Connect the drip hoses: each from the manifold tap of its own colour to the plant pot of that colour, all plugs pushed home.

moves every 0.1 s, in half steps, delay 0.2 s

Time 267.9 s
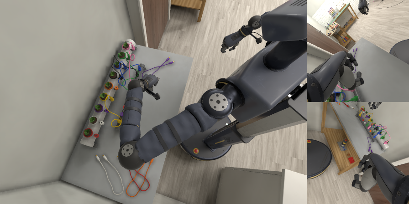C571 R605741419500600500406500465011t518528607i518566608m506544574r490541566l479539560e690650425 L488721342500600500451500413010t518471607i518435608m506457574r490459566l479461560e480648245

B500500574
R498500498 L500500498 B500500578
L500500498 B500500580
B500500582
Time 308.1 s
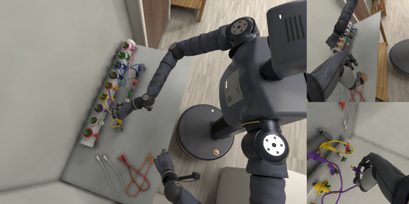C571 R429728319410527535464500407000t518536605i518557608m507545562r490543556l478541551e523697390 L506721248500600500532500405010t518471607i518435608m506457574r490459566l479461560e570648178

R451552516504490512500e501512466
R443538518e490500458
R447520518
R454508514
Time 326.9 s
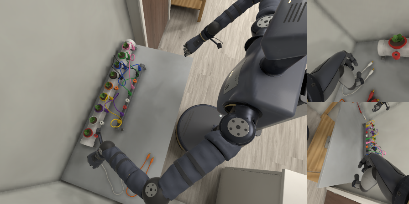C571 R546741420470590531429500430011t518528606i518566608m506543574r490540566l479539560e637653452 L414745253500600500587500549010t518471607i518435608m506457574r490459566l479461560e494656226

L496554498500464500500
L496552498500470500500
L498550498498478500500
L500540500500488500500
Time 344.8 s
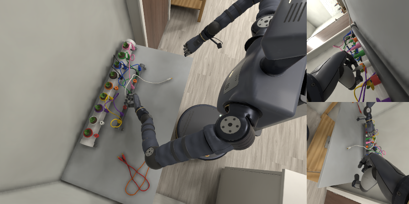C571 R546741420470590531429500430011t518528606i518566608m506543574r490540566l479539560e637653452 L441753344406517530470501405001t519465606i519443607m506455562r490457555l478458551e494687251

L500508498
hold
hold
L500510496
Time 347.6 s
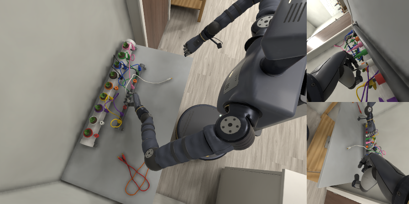C571 R546741420470590531429500430011t518528606i518566608m506543574r490540566l479539560e637653452 L441751345406517530470500405000t518464607i519444608m506456574r490460566l479461560e494686250

Lt501491494i502510493m500500498r500500498l500499498
Lt502484490i503516489m500500497r500500497l501500497
Lt502482489i502518488m500500497l501500497
L502504498t502483490m500500497r500500497l501500497
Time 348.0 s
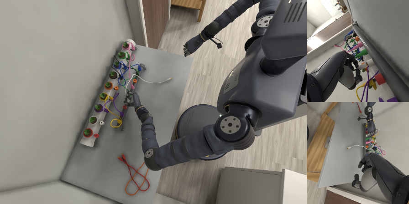C571 R546741420470590531429500430011t518528606i518566608m506543574r490540566l479539560e637653452 L441750345406517530470500405000t518463605i522447607m506456572r490460564l479461558e494686250

L500508498m500500497r500500497
L500514496i503517489m500500497l500500498
L500516496m500500497r500500497l500500498
L500516496m500500497l500500498
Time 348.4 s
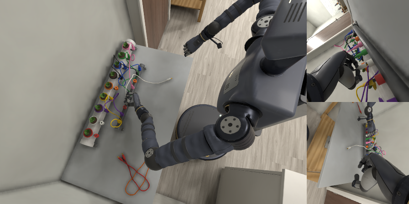C571 R546741420470590531429500430011t518528606i518566608m506543574r490540566l479539560e637653452 L441751345406517530470501405000t518463605i519447607m506456569r491460561l479461555e494687250

L500516496
Lm500500497r499499498l500499498
hold
hold
Lt503483490m500499498r500499498l500499499
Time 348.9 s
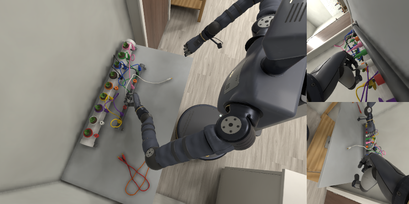C571 R546741420470590531429500430011t518528606i518566608m506543574r490540566l479539560e637653452 L441751345406517530470501405000t517463605i519447607m506456565r490459558l479460552e494687251

L500512494
L500506494
L498504496r500498499l500499500
L494504498
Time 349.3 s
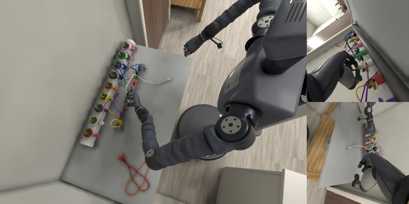C571 R546741420470590531429500430011t518528606i518566608m506543574r490540566l479539560e637653452 L441751345406517530470501405000t518463605i519447607m506455563r490458556l478459551e494687250

L494506498
L496510498
L498516496
L500524494
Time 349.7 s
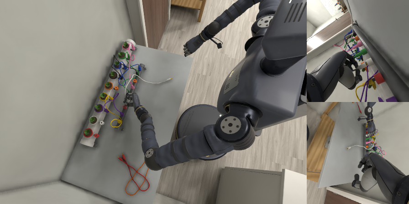C571 R546741420470590531429500430011t518528606i518566608m506543574r490540566l479539560e637653452 L440751345406517530470501405000t518463605i519447607m506455562r490457556l478458551e494687250

L502530492
L502534490
L502536490
L500536492
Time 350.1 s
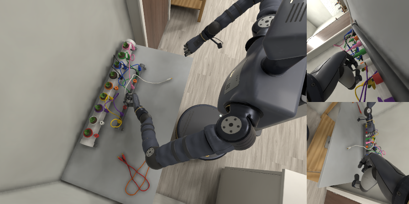C571 R546741420470590531429500430011t518528606i518566608m506543574r490540566l479539560e637653452 L440752344406516530470501405000t517462605i519447608m506455562r490457556l478458551e494688251

L500536492
L500528490t503483490i504518488
L502528488
hold
hold
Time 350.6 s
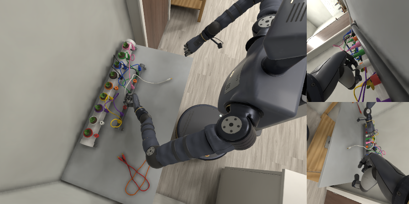C571 R547741420470590531429500430011t518528606i518566608m506543574r490540566l479539560e637653452 L440753345406516530470502405000t517462605i519446607m506455562r490457556l478458551e494688252

L502514496e496496502
L502502500
L502500500t504489494i503512491m500500502r500501502l500501501
L502500500t502499499i500500497m500501507r500503506l501501502
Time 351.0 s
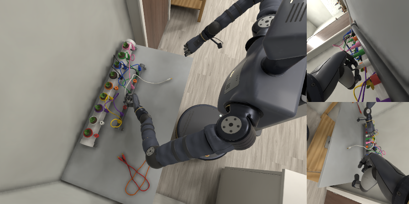C571 R546741420470590531429500430011t518528606i518566608m506543574r490540566l479539560e637653452 L440753345406517530470501405000t516461604i519447608m506455562r490457556l478458551e493687252

Lt502507503i499492500r500502509l501502507
Lt501508503i499491500m500501509r500502507
Lt501508503i499492501r500500504
Lt500503500i499497500r500500502l500501502
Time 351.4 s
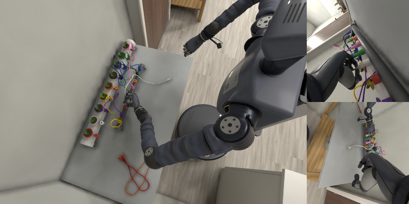C571 R546741420470590531429500430011t518528606i518566608m506543574r490540566l479539560e637653452 L440753344406518530470501405000t517464605i518442607m506456569r490459563l479460556e493687252

hold
L504498498t500499500i500501500l500500501
L520488493t500499500
L538474487498498498500
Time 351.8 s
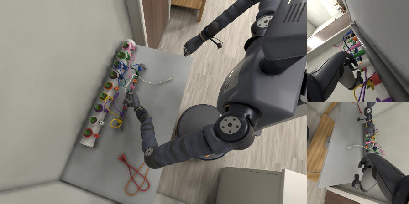C571 R546741420470590531429500430011t518528606i518566608m506543574r490540566l479539560e637653452 L440753345406517530470500405007t518469606i518437608m506457574r490460566l479461559e493687251

L547454484496492488500
L548438486495486476500t500503500i500497500e494456454
L544428490493484470500
L542432496493484468500
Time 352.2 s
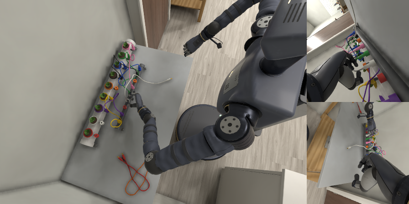C571 R546741420470590531429500430011t518528606i518566608m506543574r490540566l479539560e637653452 L448746342406524525474500403006t518468606i518437608m506457574r490459566l479461559e494682243

L546444510495482466500
L555462524495482466500
L559486538495482466500
L560504546497482466500e478500565
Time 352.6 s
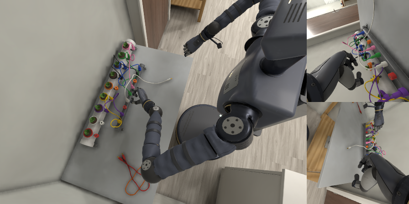C571 R546741420470590531429500430011t518528606i518566608m506543574r490540566l479539560e637653452 L458733342412546513486501401011t518471606i518434608m506456574r490459566l479461559e490672242

L558516552497482466500e481508573
L556520552499482468500e489518572
L556522552501482468500e495524568
L556520550501482466500e500524566
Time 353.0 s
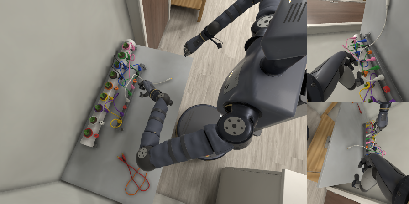C571 R546741420470590531429500430011t518528606i518566608m506543574r490540566l479539560e637653452 L471735351425566501499500400011t518471606i518434608m506456574r490459566l479461559e486674256

L556520550503482466500e504524564
L556520552505482468500e508526560
L556522552505482468500e512530558
L556522552507482468500e516532553
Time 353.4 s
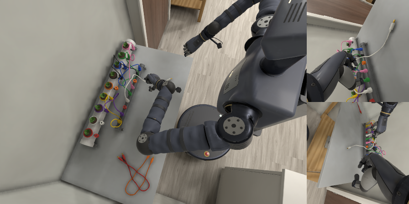C571 R546741420470590531429500430011t518528606i518566608m506543574r490540566l479539560e637653452 L484740362444583493513500401011t518471606i518434608m506456574r490459566l479461559e487679270

L554522550507482468500
L554520550509482468500
L556520550509482470500
L556524550511482470500
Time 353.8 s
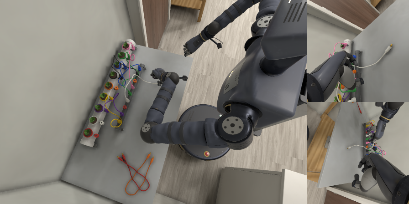C571 R546741420470590531429500430011t518528606i518566608m506543574r490540566l479539560e637653452 L497745373466594491526500403011t518471606i518434608m506456574r490459566l479461559e491686281

L552532546513484469500
L544542540513484471500e531536521
L531550529511486478500e527532513
L519550517507490484500
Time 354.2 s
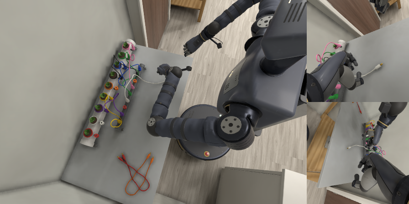C571 R546741420470590531429500430011t518528606i518566608m506543574r490540566l479539560e637653452 L509752384490599495538500408011t518471606i518434608m506456574r490459566l479461559e497695287

L510540506
L502526502502498498500
L500516500
hold
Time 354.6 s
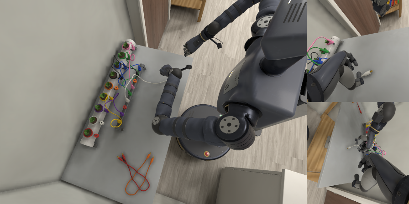C571 R546741420470590531429500430011t518528606i518566608m506543574r490540566l479539560e637653452 L513761387500600499544500410011t518471606i518434608m506456574r490459566l479461559e501699288

hold
L500500500
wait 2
L498522492500508500500
L494546488500514500500
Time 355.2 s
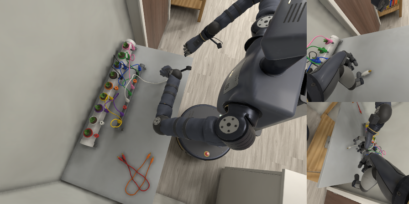C571 R546741420470590531429500430011t518528606i518566608m506543574r490540566l479539560e637653452 L513763387500600500544500410011t518471606i518434608m506456574r490459566l479461559e502700288

L494554488500510498500
L498548494
L500538500
L500528500
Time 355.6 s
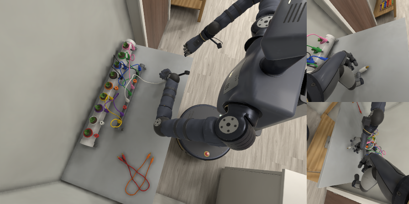C571 R546741420470590531429500430011t518528606i518566608m506543574r490540566l479539560e637653452 L512773385500600500538499407011t518471606i518434608m506456574r490459566l479461559e503702287

L500518500
L500514500
hold
hold
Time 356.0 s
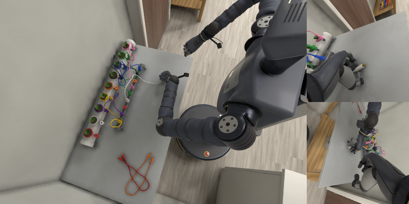C571 R546741420470590531429500430011t518528606i518566608m506543574r490540566l479539560e637653452 L512777385500600500538500407011t518471606i518435607m506456574r490459566l479461559e505704287

Lt500496500i500504501
Lt500495500
Li500505500
Li501505500
Li501505500
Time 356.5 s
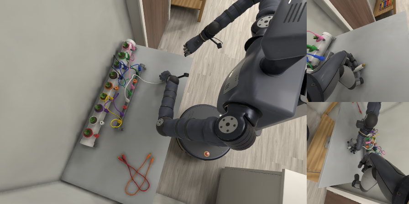C571 R546741420470590531429500430011t518528606i518566608m506543574r490540566l479539560e637653452 L512777386500600500538500407005t518468606i518438608m506456574r490459566l479461559e505704288

Lt500501500i500500501
Lt501496497i501505497m500500499r500500499l500500499
Lt501488493i502511493m500500497r500500497l500500497
Lt502483490i503516490l501500497
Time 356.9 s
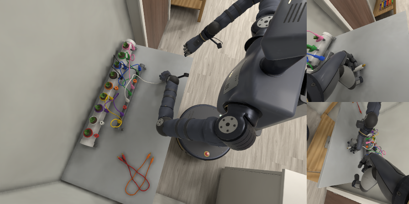C571 R546741420470590531429500430011t518528606i518566608m506543574r490540566l479539560e637653452 L512777386500600500538500407004t518467607i519441608m506456574r490459566l479461559e505704287

Lm500500497r500500497
Lt502483491i503516491m500500497r500500497l501499498
Li503516492m500500497l500500498
Lm500500497r500500497l500500498
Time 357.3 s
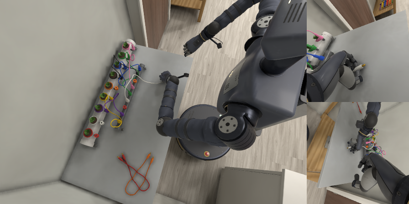C571 R546741420470590531429500430011t518528606i518566608m506543574r490540566l479539560e637653452 L512778385500600500538500407000t518465605i519443606m506456570r490460563l479461556e505704287

Li503516491m500500497r500500497l500500498
L498492498e492492500
L496478496500500502500m500500497r500499497l500499498e486486497
L490460490498502506500
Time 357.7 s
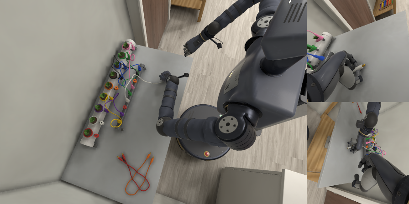C571 R546741420470590531429500430011t518528606i518566608m506543574r490540566l479539560e637653452 L512777385500600500538500407000t518465605i519443607m507456566r490460559l479460553e505703287

L481448481496504510500
L467440465493506518500i503516490m500499498r499499499l500499499
L454434452491508526500
L446436442489508528500
